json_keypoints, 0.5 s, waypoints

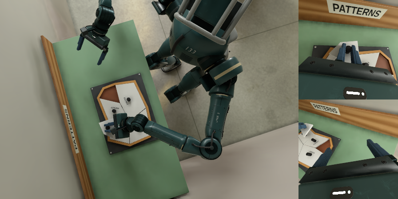R 503 -183 149, 71 30 -64, 40 -92 0, 110. L 607 151 85, 71 -30 -64, -40 -92 -2, 17. Base. Camera 438 234 1154, -7 -9 -99, -86 51 1
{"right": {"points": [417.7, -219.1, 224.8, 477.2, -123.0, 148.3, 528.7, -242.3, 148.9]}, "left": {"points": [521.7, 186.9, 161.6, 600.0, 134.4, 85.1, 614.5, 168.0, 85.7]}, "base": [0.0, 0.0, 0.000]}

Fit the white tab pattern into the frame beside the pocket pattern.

{"right": {"points": [417.7, -219.1, 224.9, 477.2, -123.1, 148.4, 528.7, -242.4, 149.0]}, "left": {"points": [527.4, 171.6, 161.8, 568.4, 88.4, 84.9, 585.4, 99.0, 85.2]}, "base": [-0.2, 0.2, 0.000]}
